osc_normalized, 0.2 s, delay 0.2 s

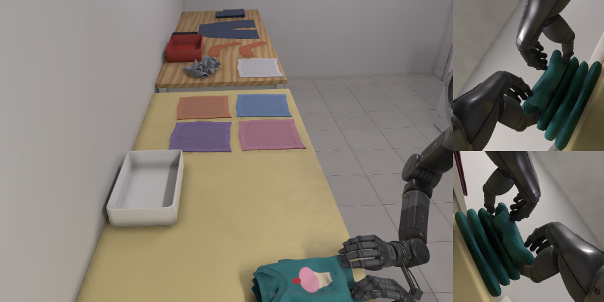R 377 -55 87, 99 1 -16, 13 53 84, 34, tips 15 22 124, 21 71 125, 4 71 125, -13 70 121, -28 72 109. L 378 51 88, 99 1 -16, -14 53 -84, 35, tips 14 -21 124, 21 -72 125, 4 -72 125, -12 -69 121, -28 -72 109. Base. Camera 661 573 823, 0 -85 -53, -100 2 -3

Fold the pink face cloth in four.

[-0.057, -0.011, 0.004, 0.000, 0.000, 0.000, 0.33, 0.000, 0.000, 0.000, 0.000, 0.000, 0.000, 0.000, 0.000, 0.000, 0.000, 0.000, 0.000, 0.000, 0.000, 0.000, -0.063, 0.011, 0.004, 0.000, 0.000, 0.000, 0.34, 0.000, 0.000, 0.000, 0.000, 0.000, 0.000, 0.000, 0.000, 0.000, 0.000, 0.000, 0.000, 0.000, 0.000, 0.000, 0.000, 0.000, 0.000]
